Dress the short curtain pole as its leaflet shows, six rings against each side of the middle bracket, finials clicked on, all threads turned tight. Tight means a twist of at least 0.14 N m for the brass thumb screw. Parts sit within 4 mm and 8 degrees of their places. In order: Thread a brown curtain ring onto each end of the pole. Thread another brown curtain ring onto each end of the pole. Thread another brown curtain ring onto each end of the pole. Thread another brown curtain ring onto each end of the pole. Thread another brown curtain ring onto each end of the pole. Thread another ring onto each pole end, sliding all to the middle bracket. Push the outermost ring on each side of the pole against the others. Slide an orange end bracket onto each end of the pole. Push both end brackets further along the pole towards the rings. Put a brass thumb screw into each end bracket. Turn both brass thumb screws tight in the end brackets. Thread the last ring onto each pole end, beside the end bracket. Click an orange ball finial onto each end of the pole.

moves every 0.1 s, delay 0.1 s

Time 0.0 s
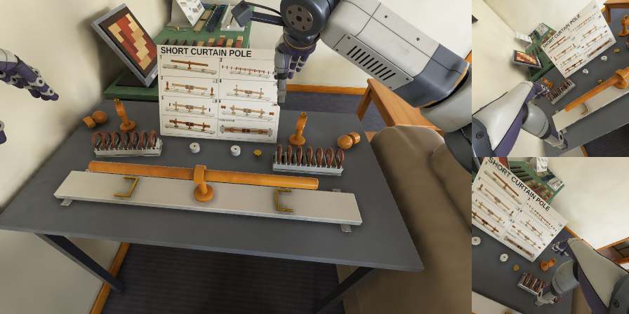C546 R524568374500600500509500600096t515488623i521606624m504606625r487607622l472604602e589551311 L411556331500600500491500400096t515512623i521394624m504394625r487393622l472396602e359548255

hold
B505500500
B516500500
B527500500
B529500500
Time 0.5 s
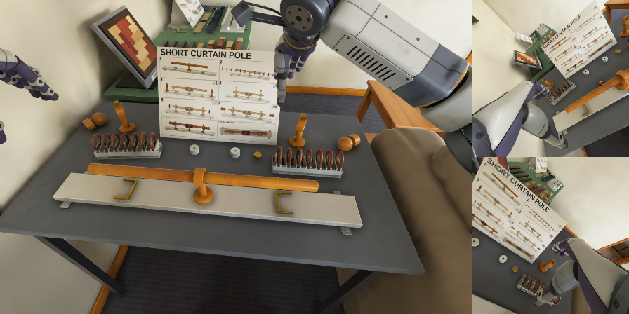C546 R524567374500600501509499600096t515488623i521606624m504606625r487607622l472604602e589551312 L411556332500600501491501400096t515512623i521394624m504394625r487393622l472396602e359548256

B518500500
hold
hold
hold
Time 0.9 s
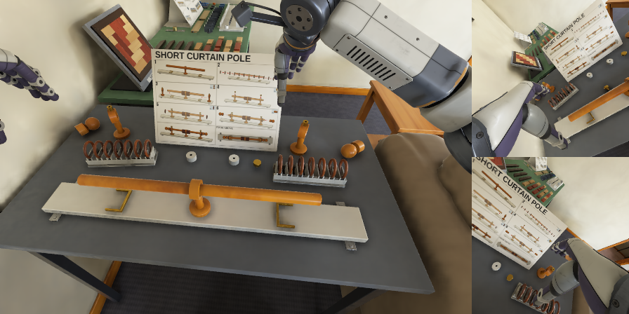C546 R524568374500600499509501600096t515488623i521606624m504606625r487607622l472604602e588551310 L411556331500600499491499400096t515512623i521394624m504394625r487393622l472396602e359548254

hold
hold
hold
hold
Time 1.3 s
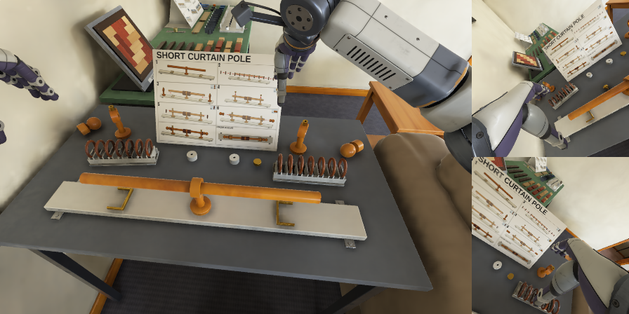C546 R524568374500600500510500600096t515488623i521606624m504606625r487607622l472604602e589551310 L411556331500600500491500400096t515512623i521394624m504394625r487393622l472396602e359548254

hold
hold
hold
hold
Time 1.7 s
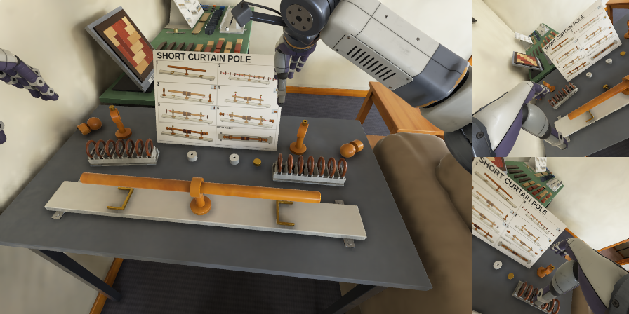C546 R524568374500600500509500600096t515488623i521606624m504606625r487607622l472604602e589551310 L411556331500600500491500400096t515512623i521394624m504394625r487393622l472396602e359548255

Li499500500m500504500
Li498500500m500524497r500516501l500505502
Li496500500m501551480r500543492l502529507
Li495500500m502555456r502562465l506558491
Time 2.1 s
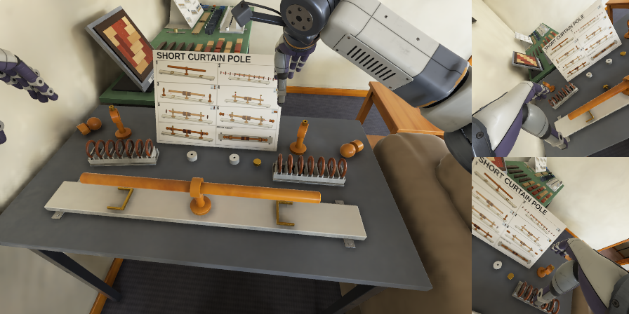C546 R524568374500600500509500600096t515488623i521606624m504606625r487607622l472604602e589551311 L411556331500600500491500400095t515512623i520394624m504409624r487403622l472399604e359548255

Lm502535456r503549448l507559463
Lm501513473l505534455
Lr501504480l501508466
Lm500501495r500500495l500500489
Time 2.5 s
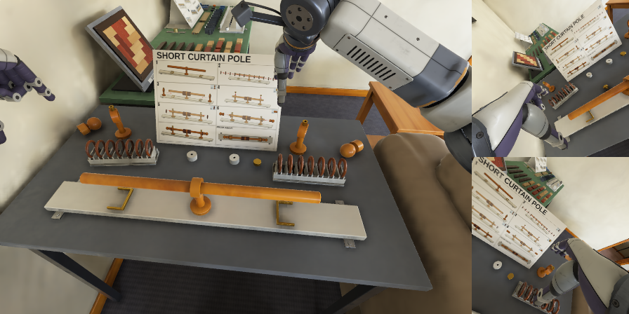C546 R524568374500600500509500600096t515488623i521606624m504606625r487607622l472604602e589551311 L411556331500600500491500400071t515512623i515396624m506456578r490461571l479462565e359548255

Lr500499495l500499495
Ri499500500m500496500 Lr500500498l501500498
Ri497500500m500476497r500484501l500495502 Lr500500498
Ri496500500m501449480r500456492l502471507 Lr500500499l500500499
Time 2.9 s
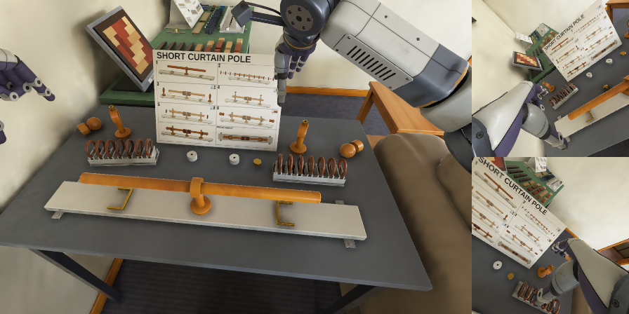C546 R524568374500600500509500600096t515488623i520606624m504599625r487603622l472603603e589551311 L411556331500600500491500400071t515512623i515396624m506456574r490460568l479462560e359548255

Ri495500500m502445456r502438465l506442491
Rm502465456r503452448l507441463
Rm501487473r502478457l505466455
Rl501492467
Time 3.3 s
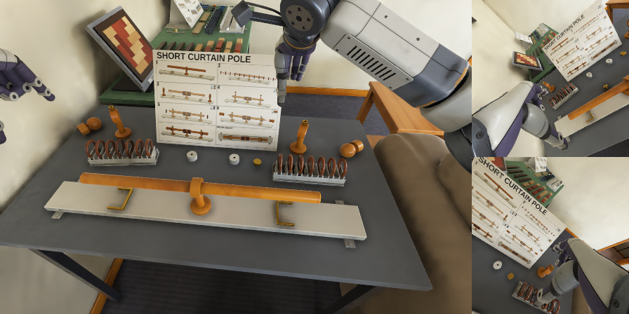C546 R524568374500600500510500600072t515488623i515605624m506545579r490540574l479538574e589551311 L411556331500600500491500400071t515512623i515396624m506457574r490460566l478461559e359548255

Rm500499495r500500495l500502487
Rr500500498l500501495
Rr500500498
Rr500500498
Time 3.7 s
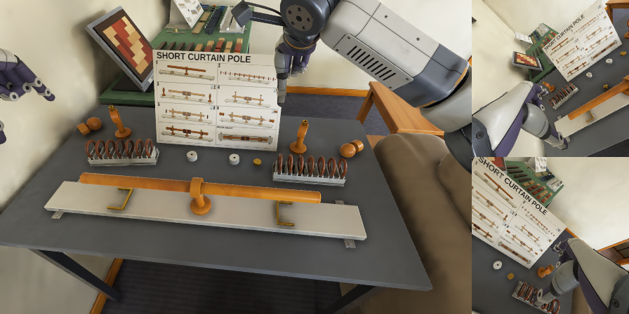C546 R524568374500600500509500600072t515488623i515605624m506544575r490540568l478539560e589551311 L411556331500600500491500400071t515512623i515396624m506457574r490460566l478461559e359548255

Rr500500498 L498502501499501500500
L496504503499502499500
L493507506498503498500
L491510508497504497500
L490513510496506497500e500514506
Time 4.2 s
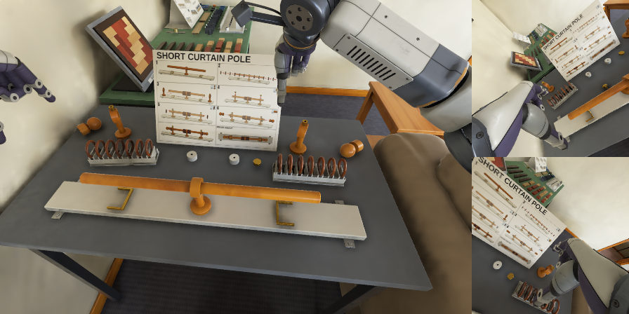C546 R524568374500600500509500600072t515488623i515605624m506544574r490540567l478539560e589551311 L410557332501600499488499401071t515512623i515396624m506457574r490460566l478461559e359550255

L489516513495507496500e501519509
L490520516495509496500e503521513
L491525518495512495500e504524514
L494528520495514495500e506523518
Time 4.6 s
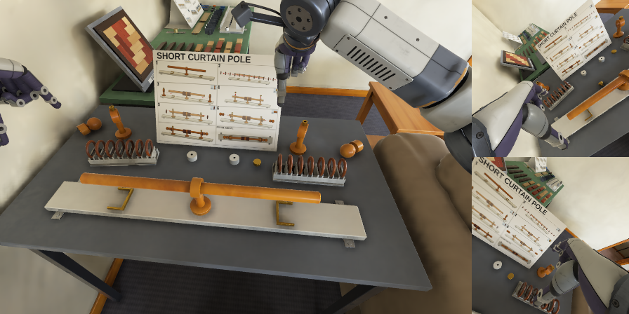C546 R524568374500600500509500600072t515488623i515605624m506544574r490540567l478539560e589551311 L406563337506600492479494402071t515512623i515396624m506457574r490460566l478461559e359557258

L498530522496516495500e508524521
L503532525496518496500e510522525
L508535528497520496500e512521528
L513535529497522497500e514517531
